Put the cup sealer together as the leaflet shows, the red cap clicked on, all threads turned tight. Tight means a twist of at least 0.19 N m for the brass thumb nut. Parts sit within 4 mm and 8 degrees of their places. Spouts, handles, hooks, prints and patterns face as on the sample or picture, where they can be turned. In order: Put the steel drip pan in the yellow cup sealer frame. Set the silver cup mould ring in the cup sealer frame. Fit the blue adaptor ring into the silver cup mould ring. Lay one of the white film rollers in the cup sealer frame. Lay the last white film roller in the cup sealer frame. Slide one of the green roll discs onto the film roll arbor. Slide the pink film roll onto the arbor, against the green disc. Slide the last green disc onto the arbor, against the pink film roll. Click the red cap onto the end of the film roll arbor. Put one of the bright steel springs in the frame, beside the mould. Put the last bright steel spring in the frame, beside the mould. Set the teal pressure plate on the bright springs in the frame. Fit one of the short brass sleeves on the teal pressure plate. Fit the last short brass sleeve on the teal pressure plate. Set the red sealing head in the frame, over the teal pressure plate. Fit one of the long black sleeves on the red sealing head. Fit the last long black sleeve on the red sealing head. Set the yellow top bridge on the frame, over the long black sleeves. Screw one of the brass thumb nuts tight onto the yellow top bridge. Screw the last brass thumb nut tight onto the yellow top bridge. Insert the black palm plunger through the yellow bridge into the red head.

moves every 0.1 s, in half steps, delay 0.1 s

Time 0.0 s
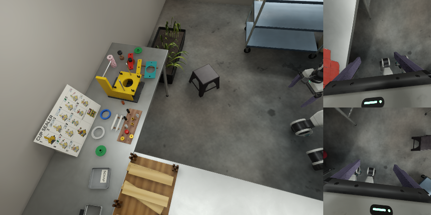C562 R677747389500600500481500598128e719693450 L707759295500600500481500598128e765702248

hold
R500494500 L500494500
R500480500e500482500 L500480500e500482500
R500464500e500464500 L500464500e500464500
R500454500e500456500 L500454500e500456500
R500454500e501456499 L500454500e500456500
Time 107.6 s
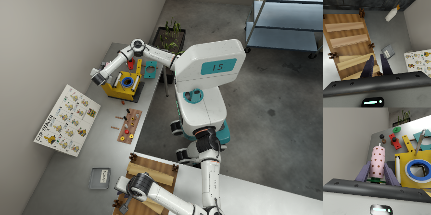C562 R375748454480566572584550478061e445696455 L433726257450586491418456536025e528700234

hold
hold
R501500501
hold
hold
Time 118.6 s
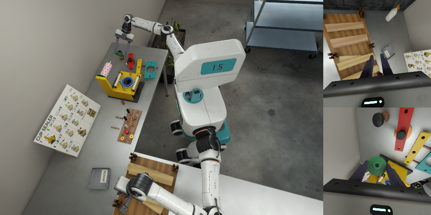C562 R391755499456571446589542483068e487713501 L433726257450586491418456536025e528700234

R477458448468490518500
R478458449470492517500
R482466460475492514500
R487474471483494511500
R494486484488498505500
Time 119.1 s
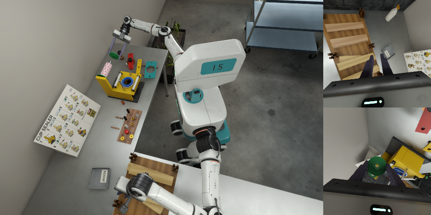C562 R386745487452549427584550478068e483714499 L433726256450586491418456536025e528700234

hold
hold
hold
hold
hold
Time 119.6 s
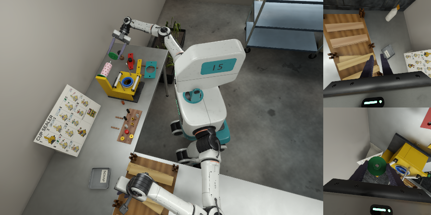C562 R386745487452547426584550477068e483715499 L433726256450586491418456536025e528700234

hold
hold
R499500490
R495500480499498501500
R493498471
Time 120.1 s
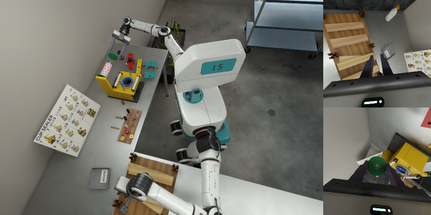C562 R385745484452547426584550477068e484715499 L433726256450586491418456536025e528700234

R490500466
R491500470
R495500477
R497500481
R496500484
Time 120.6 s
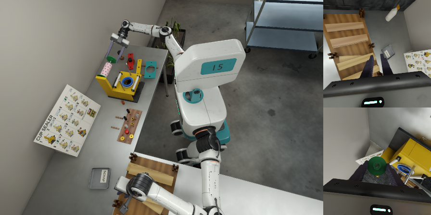C562 R383745477452546425584550477068e486715500 L433726257450586491418456536025e528700234

R496500487
R496500484
R494498476
R496498471
R495498474
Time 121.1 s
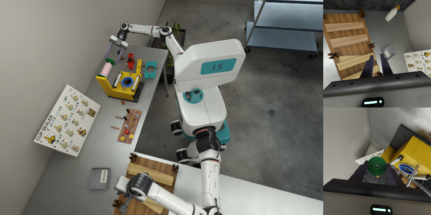C562 R381745472452547426584550477068e486715500 L433726256450586491418456536025e528700234

R498498483
R499498490
hold
hold
hold
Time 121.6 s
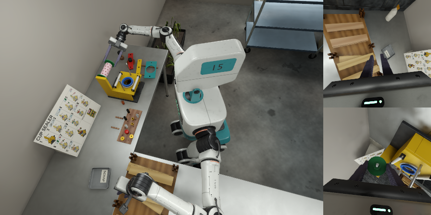C562 R381745469452547426584550477068e486715500 L433726257450586491418456536025e528700234

hold
hold
hold
hold
hold
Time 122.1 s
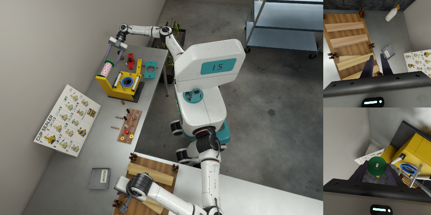C562 R381745469452547426584550477068e486715500 L433726257450586491418456536025e528700234

hold
R503498500500500500520
hold
hold
hold
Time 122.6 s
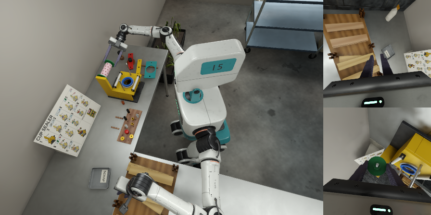C562 R381745469452547426584550477074e486715500 L433726257450586491418456536025e528700234

hold
hold
hold
hold
hold
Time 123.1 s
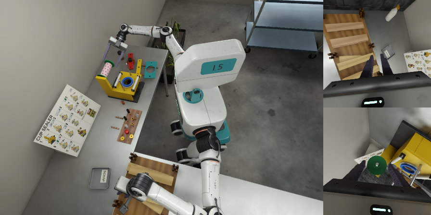C562 R381745469452547426584550477088e486715500 L433726256450586491418456536025e528700234

hold
hold
hold
hold
R500498500
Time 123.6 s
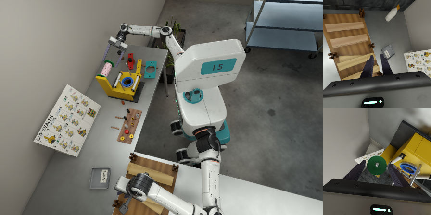C562 R381745469452547426584550477088e486715500 L433726256450586491418456536025e528700234

R505494509
R513486518501500501497
R529468517507498502500
R541452500513496499500
R543446467521494500500
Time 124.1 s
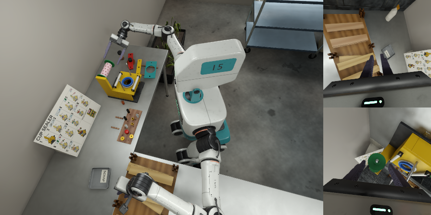C562 R387738472453550428584551481088e491715502 L433726257450586491418456536025e528700234

R538446435527492500500
R536448421530490500491
R536450418531490499485
R535458414531490499500
R534470410531490499495
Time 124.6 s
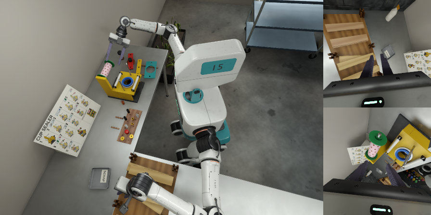C562 R397724451458570441585553503070e491712502 L433726257450586491418456536025e528700234

R531486407534490499500
R528498406535490500496e454464477
R523514406534488499500
R521528408534488499496
R515546410533490500500
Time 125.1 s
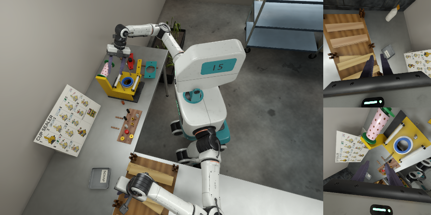C562 R404726425464586464583547528057e477703495 L433726256450586491418456536025e528700234

R514556414530490500497
R509562418530490500500
R508566420530492500497
R506566421528492498500e434474425
R508566422528492498497e436476415
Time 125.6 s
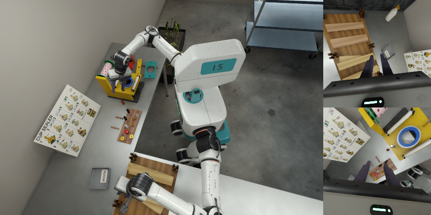C562 R407743402466593488581535548051e459696478 L433726256450586491418456536025e528700234

R508566422528492501500e438482402
R506566421528490501497
R505564422530490500500
R505564422530492500497
R506564421528492501500
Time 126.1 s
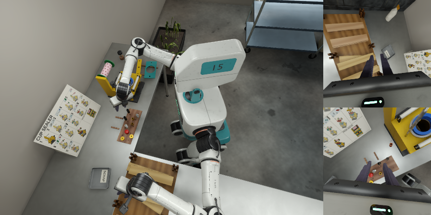C562 R408761381467593513576519562042e443694447 L433726257450586491418457536025e528700234

R506564421527490500496
R506562421527490500500
R506562424527492500500
R507560439523492501500
R503554459514494501500
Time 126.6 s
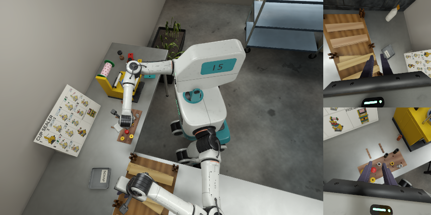C562 R409777362466588532572502569038e440700417 L433726256450586491418457536025e528700234

R501542480
R500532494501498501500
R500518500
hold
hold
